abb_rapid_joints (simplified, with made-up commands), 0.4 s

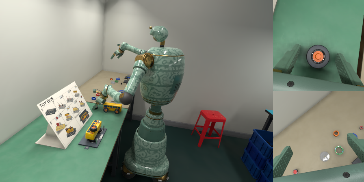R joints 84 13 -58 49 67 -80 -129, 749 -169 327, 64 3 -77, 4 -100 0, 110. L joints -13 42 -7 113 34 -80 -99, 368 418 19, 44 26 -86, 51 -86 0, 71. Torso joints 395. Base. Camera -653 1249 720, 54 -75 -37, -78 -62 12
T_ROB_R: MoveAbsJ [83.5,13.3,-57.9,48.7,66.8,-80.2,-129.5], v10, fine, tool0;
T_ROB_R: g_MoveTo 110.0;
T_ROB_L: MoveAbsJ [-13.3,42.4,-7.4,113.3,34.1,-80.0,-99.5], v10, fine, tool0;
T_ROB_L: g_MoveTo 70.6;
Set_torso [394.6];
Set_base [0.0,0.0,0.0];

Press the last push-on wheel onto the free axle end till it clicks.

T_ROB_R: MoveAbsJ [83.6,13.3,-57.9,48.6,66.8,-80.2,-129.5], v10, fine, tool0;
T_ROB_L: MoveAbsJ [-13.8,42.3,-7.5,113.3,32.9,-79.2,-99.4], v10, fine, tool0;
T_ROB_L: g_MoveTo 33.6;
Set_base [0.0,-0.1,0.0];
